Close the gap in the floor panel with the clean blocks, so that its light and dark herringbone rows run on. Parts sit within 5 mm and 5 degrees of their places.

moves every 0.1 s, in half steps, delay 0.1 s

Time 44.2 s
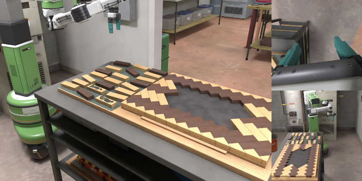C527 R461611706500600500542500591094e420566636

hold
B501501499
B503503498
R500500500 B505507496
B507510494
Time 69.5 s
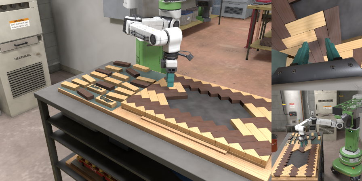C527 R538633533500600499496499400047e494577600

R462490604501524498500
R460492604501526498500
R459494605503526499500
R462496604503526499500
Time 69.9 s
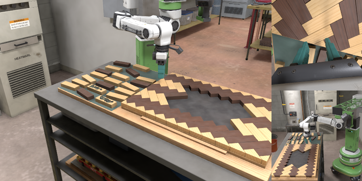C527 R530631554500600499478499402047e480574617

R462498604502526501500
R460502604500524500500
R460504604501524498500
R460506604503526499500
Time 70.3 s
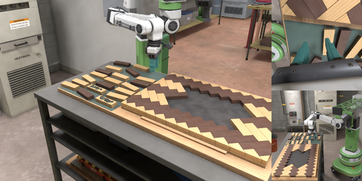C527 R522631575500600499461499408047e469572636

R462506604502526501500
R462508604500524500500
R461510602501524498500
R466514593503524499500
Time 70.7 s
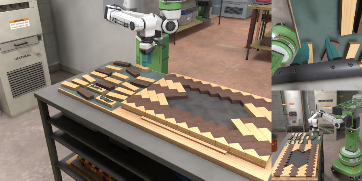C527 R514633597500600499445499416047e463571659

R470518581502520501500
R477520560502514501500
R484516539500508500500
R495510518501504498500
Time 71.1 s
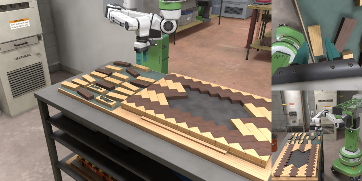C527 R508636612500600500435500424047e463573680

R499504506
R500500500
hold
hold
R498508499499502502500
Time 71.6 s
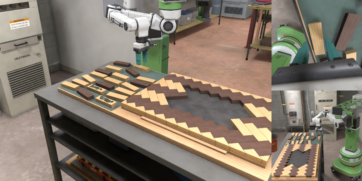C527 R507637613500600500434500425047e463575683

R496518500
R496524500
R496524500502502501500
R497518501
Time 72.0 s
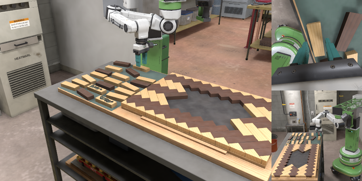C527 R507640613500600500434499425047e462576683

R500512500
R500504500
hold
R500500500500500500480
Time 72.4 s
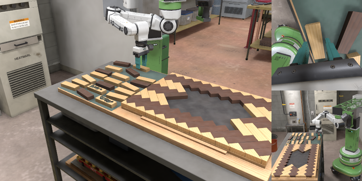C527 R506643613499600500433500426047e462577682

R500500500
hold
hold
hold
hold
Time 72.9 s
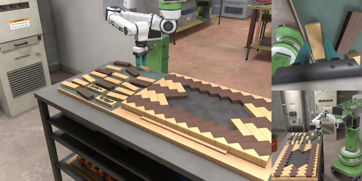C527 R506643613499600500433500426035e462577682

hold
R500500500500500500491
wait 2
R501482498
R506464494498502499500
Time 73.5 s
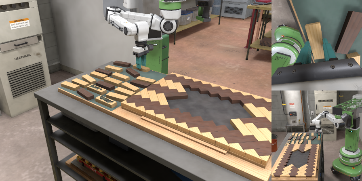C527 R506643613499600500433500426034e462577682

R514450478500506500500
R527446458500510500500
R541454436500516500500
R552466421500520500500
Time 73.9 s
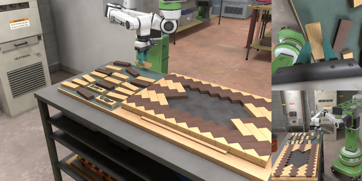C527 R510633607499600500429500429034e463572677

R558480409500522500500
R562490402498522499500
R563496400498524499500
R565496401498524499500
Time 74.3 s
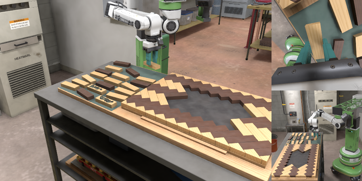C527 R523629588500600500419500442034e466566652

R565496401500524500500
R563498400500524500500
R563500400498524499500
R563502400497524501500
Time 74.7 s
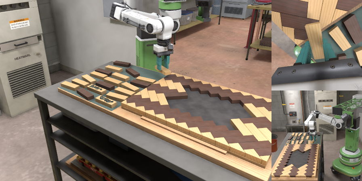C527 R536629567500600501410500457034e476564627

R563502400497524501500
R563504400498524499500
R562506402498524499500
R561506403499524502500
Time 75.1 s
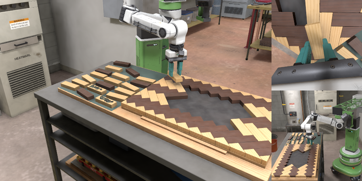C527 R550629547500600500404500473034e490565608

R555510414499522502500
R546516427498518499500
R530518448498512499500
R517516468498508499500
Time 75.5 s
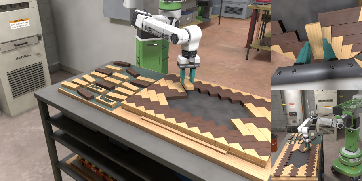C527 R561632530500600500401500488034e506569594

R506510485
hold
hold
hold
hold
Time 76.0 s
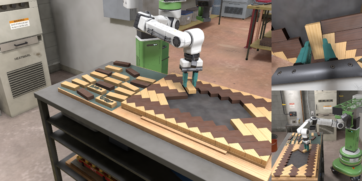C527 R563634527500600500401500490034e510571591

R499502502502500501500
R497504501
R498508499
R498510499
R499514502
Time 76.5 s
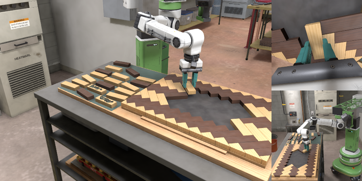C527 R562635527500600501401500490034e510571591

R498516504
R498514504
R499508502
R499504502
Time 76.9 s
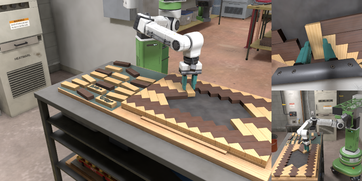C527 R562638527500600500401500490034e510573591

R499504502500500500512
hold
hold
hold
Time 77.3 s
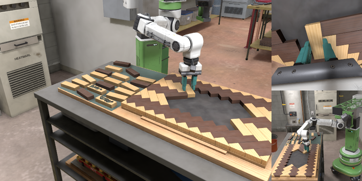C527 R562639527500600500401500490034e509573591

hold
hold
hold
hold
R498482508500496500500
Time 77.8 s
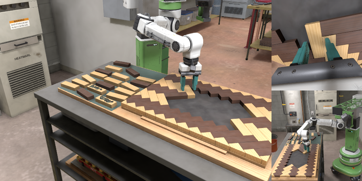C527 R562639527500600500401500490046e509573591

R493468517500492500500
R485464533500484500500
R477472547500474500500
R472482560500468500500
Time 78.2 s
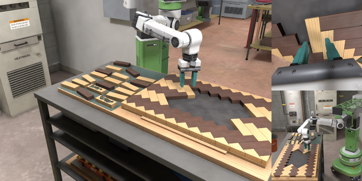C527 R560634531500600500401500484046e506570593

R470492568500464500500
R468498572500464500500
R468500572502464501500
R469500570502464501500
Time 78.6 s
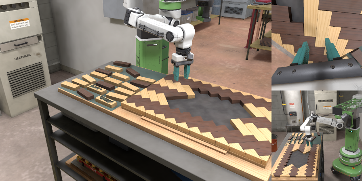C527 R554632544500600500408500460046e495567602

R469500570501462498500
R467500571501462498500
R467500571500462500500
R468500572502464501500
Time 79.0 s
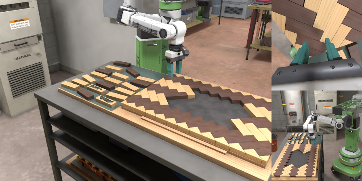C527 R547632559500600500422500437046e485567613

R468498572502464501500e459510555
R468500572502464501500e460512558
R469500570500464500500e462508562
R469500570501462498500
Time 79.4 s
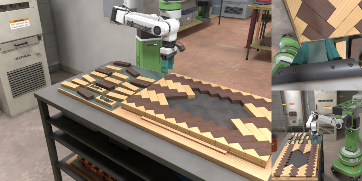C527 R540632574499600500441499419046e476568625

R468500569501462498500
R467500571502464501500
R469498570502464501500
R472498565500466500500
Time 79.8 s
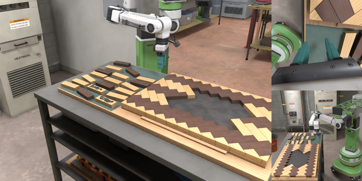C527 R534632588500600500465500406046e469570639

R474500557500472500500
R482500542500480500500
R489500526502486501500
R495500513
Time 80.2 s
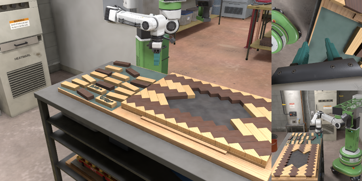C527 R528632600500600499485499401046e464572652

R498500504
hold
hold
hold
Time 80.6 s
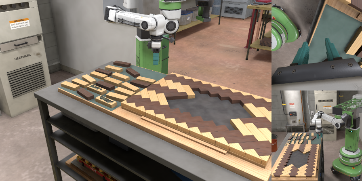C527 R528632601500600500488500401046e464572654

B502502498
B507506492
B514511484
B521517475
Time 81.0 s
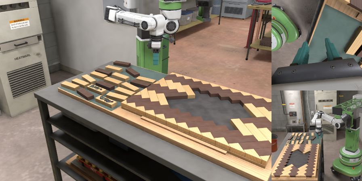C527 R528632600500600500487500401046e464572653

B527522468
B533526461
B538530456
B541532453
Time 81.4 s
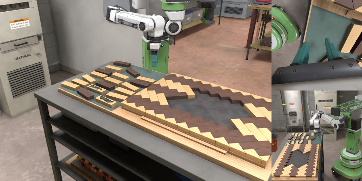C527 R525632593500600500478500402046e467572651

B543533451
B544533449
B543533450
B540532453
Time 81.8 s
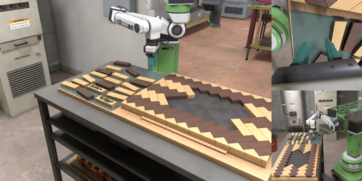C527 R520632581500600500464500407046e472572647

B536529458
B532525463
B526521469
B519516477
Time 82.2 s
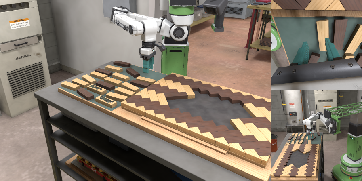C527 R515632571500600500452500412046e475572643

B512510486
hold
hold
hold
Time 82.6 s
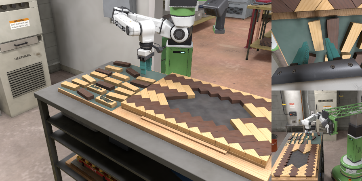C527 R512632567500600500448500415046e476572642

hold
R500516500500500500495
R499532497
R499544497
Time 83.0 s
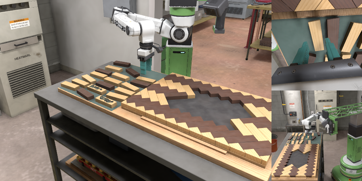C527 R512633568499600500448500415046e476573642

R499542497
R500532500
R500520500
R500512500
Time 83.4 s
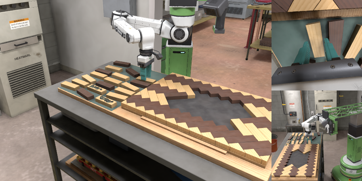C527 R512641567500600500448500415041e475577641

hold
hold
R500500500498500499485
hold
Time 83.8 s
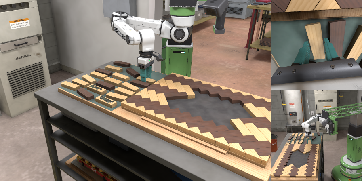C527 R512643567500600500448500415041e475578640

hold
hold
hold
hold
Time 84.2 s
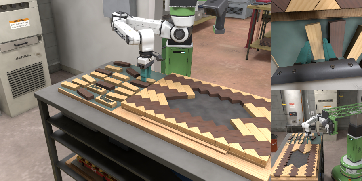C527 R512643567500600500448500415034e475579641

R500500500500500500491
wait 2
R500482500
R501464498500502500500
R505450491502504501500
R507446479502508501500
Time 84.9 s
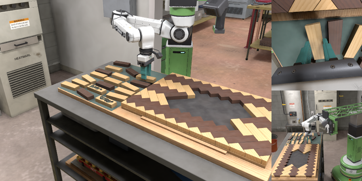C527 R512639567500600500447500415034e475577641

R516452457500516500500
R526466435498526499500
R532480415500532500500
R534490407500534500500
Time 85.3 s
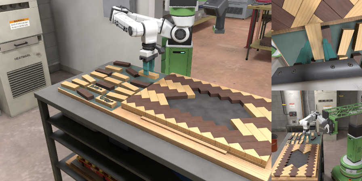C527 R516630556500600500436500423034e475569631

R536496404500536500500
R536498404498536499500
R536498404498536499500
R536498404500536500500
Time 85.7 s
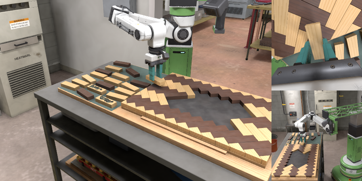C527 R524629536500600500418500442034e476565607

R536500404499536502500
R536502404499536502500
R535502405497536501500
R536504408498536499500
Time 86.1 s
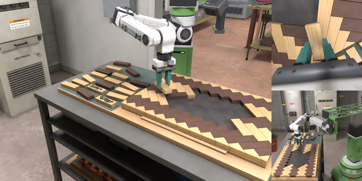C527 R531629516500600501406500466034e483564586

R531510417498532499500
R526516430500526500500
R517516452499518502500
R511514472497510501500
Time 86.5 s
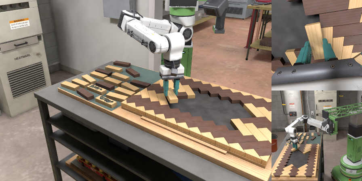C527 R538632500500600501401500487034e491565570

R505508487
R502504496500502500500
hold
hold
